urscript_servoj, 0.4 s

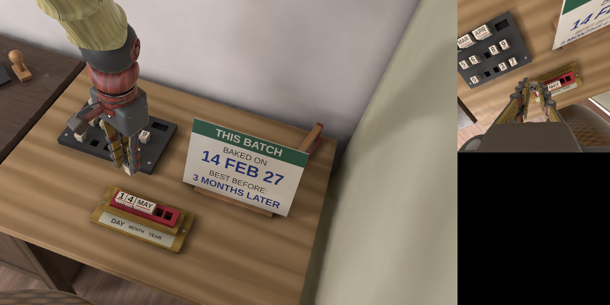R joints 14 9 34 110 0 28 30, 462 -105 112, -2 0 -100, -69 -73 1, 19. Torso joints 250. Camera -30 -222 785, 60 -10 -79, -5 -100 8
servoj([0.2409, 0.1494, 0.5973, 1.9127, -0.0026, 0.4937, 0.5165])
rq_move(218)
set_torso([0.250])

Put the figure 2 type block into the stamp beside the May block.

servoj([0.2960, 0.1192, 0.6084, 1.9494, -0.0035, 0.4780, 0.7748])
rq_move(254)
